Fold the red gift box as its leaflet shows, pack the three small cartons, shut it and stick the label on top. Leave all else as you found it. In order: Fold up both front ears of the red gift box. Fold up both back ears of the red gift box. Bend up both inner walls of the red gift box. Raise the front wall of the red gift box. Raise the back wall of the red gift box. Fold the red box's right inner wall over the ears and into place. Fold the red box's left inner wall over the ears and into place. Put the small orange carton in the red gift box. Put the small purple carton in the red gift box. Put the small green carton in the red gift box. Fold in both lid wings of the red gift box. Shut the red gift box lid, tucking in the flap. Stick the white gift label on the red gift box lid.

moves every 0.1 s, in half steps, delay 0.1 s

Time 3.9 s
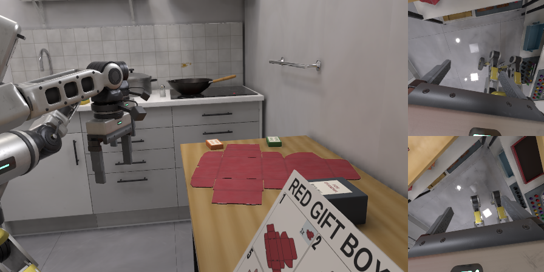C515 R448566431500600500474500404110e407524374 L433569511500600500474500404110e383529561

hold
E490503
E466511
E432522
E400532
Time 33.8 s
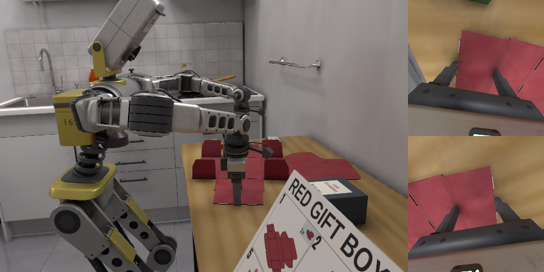C515 R521603472501600507487507401081e474530416 L537603594499600493487493401081e478537637

R501462510 L499464488
R501442518 L497442482
R504432534 L496432466
R505440540 L495442458
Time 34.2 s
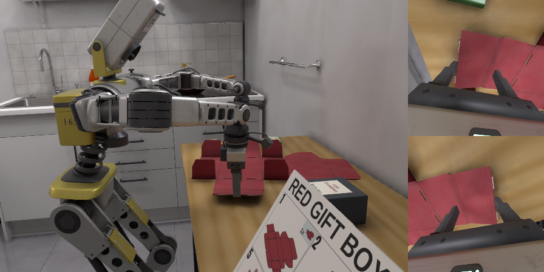C515 R521595474501600507487507401082e474528416 L536595592499600494488493401082e478534637

R503488512 L499490486e504492496
R498540478 L503540520e494510506
R498558466 L504558534
R496548472 L504548528
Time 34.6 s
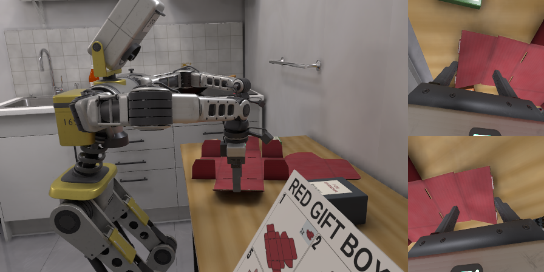C515 R521595473501600507487507401081e474527417 L537596592499600493487493401081e478533636

R497536484 L501536518
R500528496e504504504 L500528504
R502516506 L499516492
R503504512500500500500 L499506486
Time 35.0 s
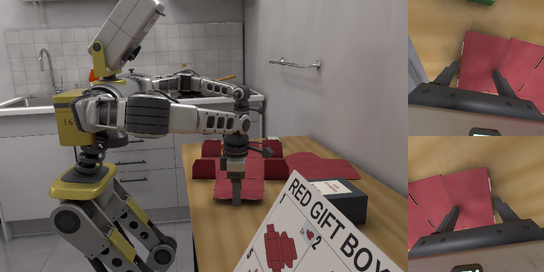C515 R521603471501600508487508401081e473530415 L537603595499600492487492401080e477536637

R501500510 L499500490
hold
hold
hold
R500466506504500500500 L499464492496500500500
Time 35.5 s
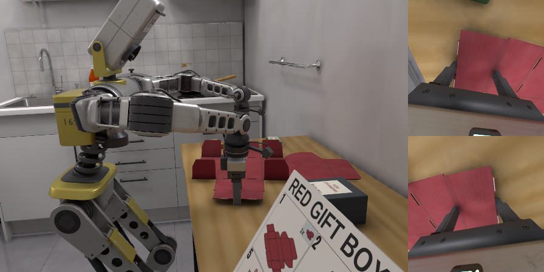C515 R521603472501600508487508401081e474530416 L537603593499600492487492401080e478536637

R501430514510500499500 L499430484490500501500
R504412528510500499500 L496412470490500501500
R505414538506500500500 L493416460494500500500
R508420550508500499500 L494422450492500503500
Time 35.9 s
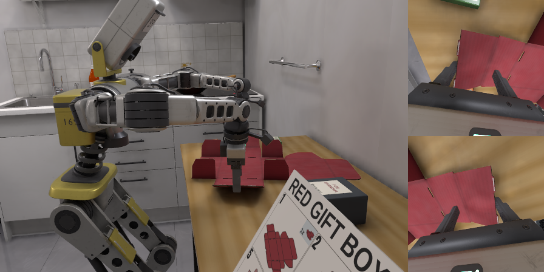C515 R522591475502599513487513402081e473527416 L536591590499599487488487402081e477533637

R508430558512500499500 L494428442488500503500e513472483
R509438572516500497500e520474527 L491436430484500503500e513474481
R510446582518500497489e525474534 L490446418482500503489
R510460587518500499500 L490462415482500501500
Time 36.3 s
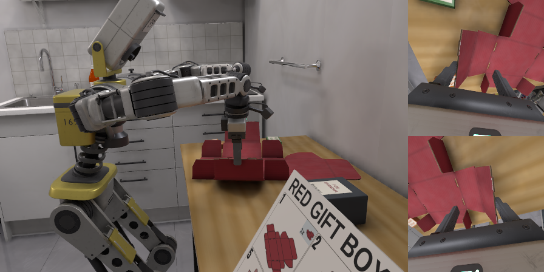C515 R523575487503598520487521403081e476521420 L535575578497598480488479403081e480527634

R512476585516500499489 L490476415484500501484
R512496579514500499500 L490498420486500503500
R511512569510500497496 L491512428488500503496
R508522556506500498500 L492522442
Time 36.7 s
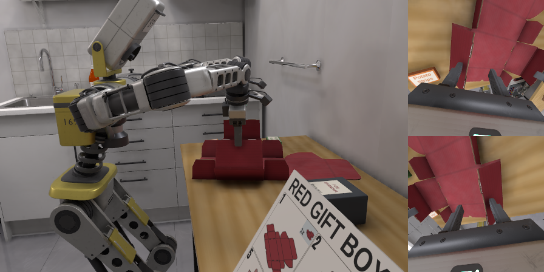C515 R526569505504595531488531406060e483519429 L532570560496595469488469406060e485526628

R505520536 L495520464
R499502488502500500500 L501502512
R492484438 L508484562
R487488407498500500500e451498435 L513486595502500498500e465494543
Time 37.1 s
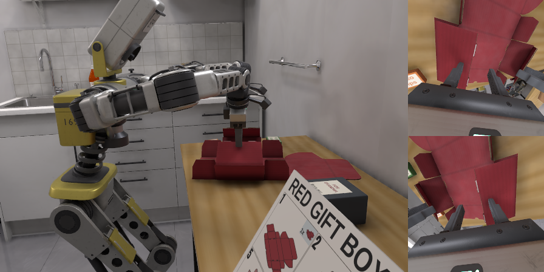C515 R526572512504594533488534407056e486521432 L532573554495594467488466407056e487528626

R487506397492500501500 L513504603508500497500
R490522413488500503500 L512522587512500499500
R491532430486500503500 L509534568514500499500
R492538442486500503500 L508538558514500499500
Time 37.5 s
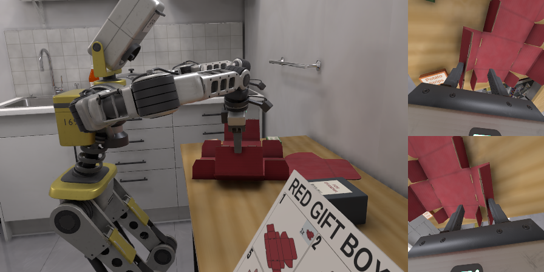C515 R524572492504595529488530405056e476522420 L534572573496596471488471405056e480528634

R492536444486500501500 L504536560516500499497
R488528449486500501500 L495524571524500496497
R485518455486500503500 L483506573530500496493
R483510461484500503500 L473476542528492496500
